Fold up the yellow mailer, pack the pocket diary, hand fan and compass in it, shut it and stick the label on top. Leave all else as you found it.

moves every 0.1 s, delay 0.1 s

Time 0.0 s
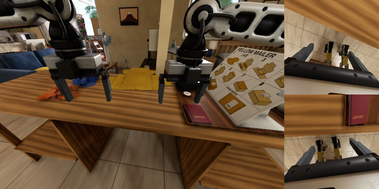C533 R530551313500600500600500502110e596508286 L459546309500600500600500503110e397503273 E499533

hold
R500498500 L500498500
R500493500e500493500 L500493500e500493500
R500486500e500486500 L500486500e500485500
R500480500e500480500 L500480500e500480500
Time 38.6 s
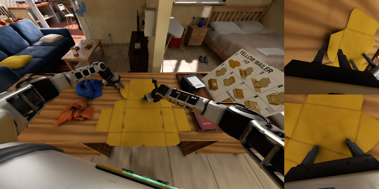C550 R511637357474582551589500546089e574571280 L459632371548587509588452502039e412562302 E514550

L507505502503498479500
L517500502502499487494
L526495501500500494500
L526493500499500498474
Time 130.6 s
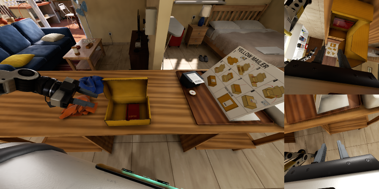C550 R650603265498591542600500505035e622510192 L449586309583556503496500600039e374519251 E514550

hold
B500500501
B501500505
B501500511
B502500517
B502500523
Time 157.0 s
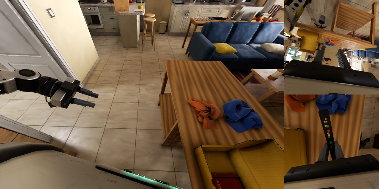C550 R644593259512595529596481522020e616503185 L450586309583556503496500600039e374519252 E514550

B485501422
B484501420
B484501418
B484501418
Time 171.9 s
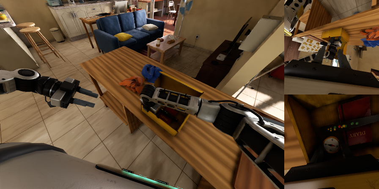C550 R515634326516597518575500434051e569570282 L449586309583556503496500600039e374519251 E514550

R500506500
R500502500500500500510
R500501500500500500508
hold
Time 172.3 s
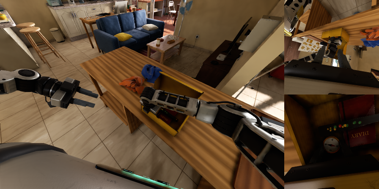C550 R515637326516597518575500434052e568570281 L449586309583556503496500600039e374519252 E514550

hold
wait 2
R500490500 L509504503503518506504
R500477500 L517509506507536513508
R501456501 L518512510508543516500
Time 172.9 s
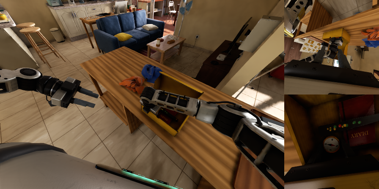C550 R515636326516597518575500434059e568570282 L451586309581558496506498600043e374522255 E514550

R499438499500498500503 L515511511508543516503
R488435488500486499500e505472513 L515511511508543516500e537548561
R478442478499474498504e500472513 L515511512509543515504e544534559
R474445474499468497500e495471513 L516510514513543511500
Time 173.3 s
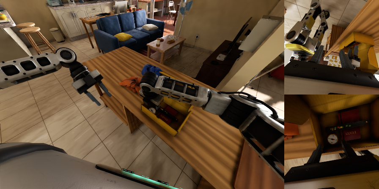C550 R513613324514597520580501440062e572561285 L458591313550577460565496576050e384546280 E514550

R476443476500466497503e496460514 L517510516516543506504
R489442488500466498500e504453511 L517510517518543503500
R505443502499466498503e516448505 L517510517518543502503
R522449516499466498500e530456496 L519509518518543502500e529493523
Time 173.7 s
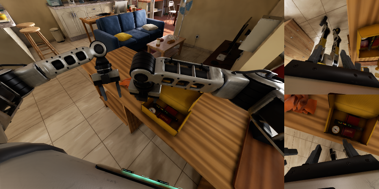C550 R505588316507596526599497484069e572545291 L465595320513590459598495520058e401552299 E514550

R535456526500467498504 L520509519517543501504e526489520
R543464532500467498500 L521509520516543495500
R545470535500466498504 L523510518513543490504
R547479536500466497500 L524510517512542487500
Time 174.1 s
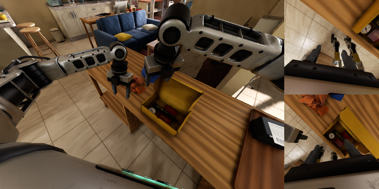C550 R518569326497596526594494533076e586531287 L473600329494598482590498456065e412550307 E514550

R549490537500468497500 L526509517512543486504
R546510537500476498500 L526509517511543486500
R540525534501486499500 L526509515510543486503
R524521521501493499500 L526510513505543484500
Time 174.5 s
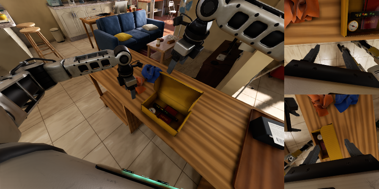C550 R538565342488597522570492571080e595531282 L484603336507600500545497411073e414553307 E514550

R508508508 L527509511499543483504
L527509508496543483500
L526510507496543483503
L525510506496542483500
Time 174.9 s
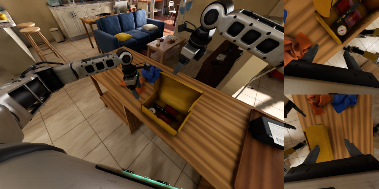C550 R544570347487597522566491575080e596533282 L494607341527596492490495401080e419556308 E514550

L524511504496539484500
L523514501498524489500
L520516500500509496500e524504503
L511511500
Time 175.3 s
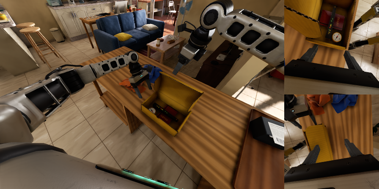C550 R544570347488597522566491575080e596533281 L506613343538586466434499425083e434561311 E514550

hold
L500501500
hold
L500500500
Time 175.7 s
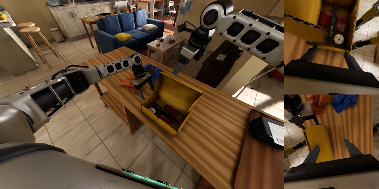C550 R544570347488597522566491575080e596533282 L509616343537587466433500426083e437561311 E514550

hold
L500504501
R500501501 L501511503
R498504501499500501500 L501518503
R496511497497500503500 L500521501
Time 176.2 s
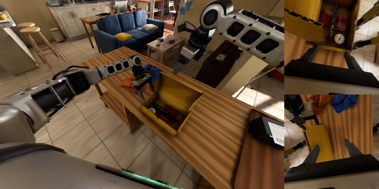C550 R544570348488597523566491575080e596533282 L509618344537587467433500425083e438562311 E514550

R492516492494500505500 L500517500
R489518488492500507500 L499513500
R484521484491500508500
R479525478490500509500e502515497
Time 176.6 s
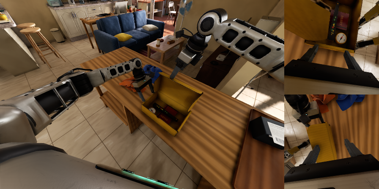C550 R542575345483597517566499575080e596537282 L510621345538586466433501425082e440563311 E514550

R475528474490500509497
R475530474491500508500
R477530476491500508493
R480531479492500508500
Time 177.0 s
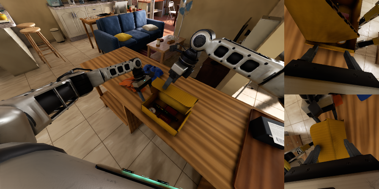C550 R531587334469595502565520573077e596545281 L510621345539586466433500426082e440563311 E514550

R484528484497500502496
R490522490506500493500
R495515494510500491500
R499507499
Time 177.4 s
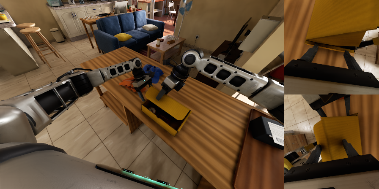C550 R524598326467594499565523573068e596552279 L510621345539586466433501426082e440563311 E514550

hold
hold
R499507501506500493494
R497513500513500487488
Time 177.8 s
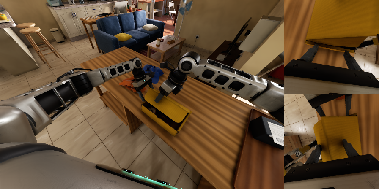C550 R523599325471596504566517574068e596552279 L510621345539586466433501426082e440563311 E514550

R496515499515500486500
R497514500515500487496
R499513501513500488500
R500511502510500490500
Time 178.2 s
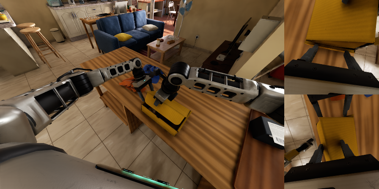C550 R522604324489596524566489574054e594552281 L510621345539586466433501426082e440563311 E514550

R500507502506500494500
R501503503
hold
hold
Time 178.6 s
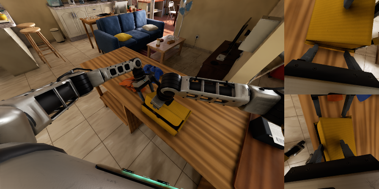C550 R521607323497594534564476573053e591552282 L510621345539586466433501426082e440563311 E514550

R502507502504500496500
R501512500508500492500e492501504
R501513499508500492500
R500511500506501494519
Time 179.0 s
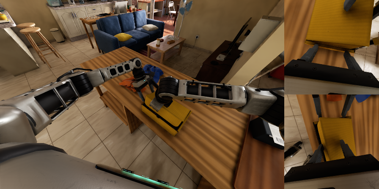C550 R521609322502592539563468571054e589553283 L510621345539586466433501426082e440563311 E514550

R496510495499501501500
R491508490491500508506
R490511490488500510500
R492515493489500509500
